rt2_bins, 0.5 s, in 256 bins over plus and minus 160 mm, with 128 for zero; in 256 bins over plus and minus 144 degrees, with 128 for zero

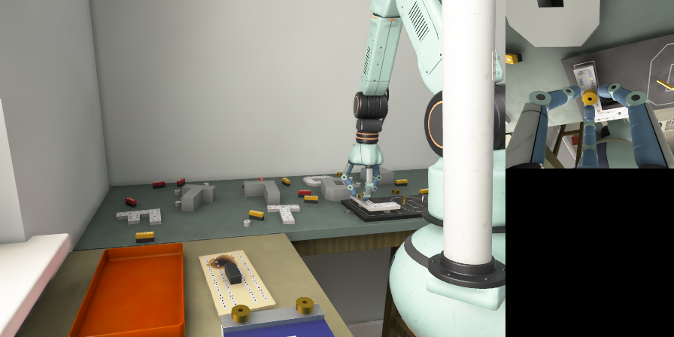R 289 -217 51, 0 0 -100, -96 -27 0, 31, tips 0 -24 146, 20 11 146, -21 12 147. Base. Camera -205 687 381, 70 -66 -25, -69 -73 0

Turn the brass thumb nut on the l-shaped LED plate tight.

0 128 128 128 128 128 180 195 128 128 128 128 128 128 130 128 128 128 128 128
